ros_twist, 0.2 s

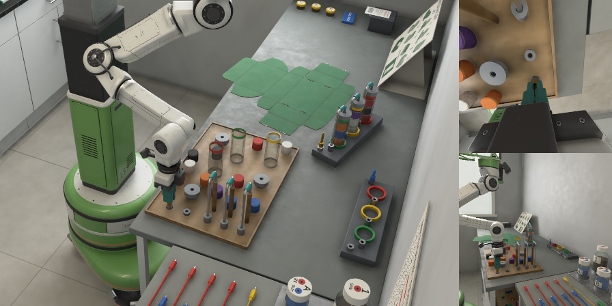R 343 -313 852, 0 0 -100, 0 -100 0, 7. Base. Camera 931 -1434 2121, -26 71 -65, 92 38 6

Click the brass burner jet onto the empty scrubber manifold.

twist: {linear: {x: 0.000, y: 0.000, z: 0.034}, angular: {x: 0.00, y: 0.00, z: 0.00}}
gripper: {position: 0.000}
cmd_vel: {linear: {x: 0.000, y: 0.000}, angular: {z: 0.00}}
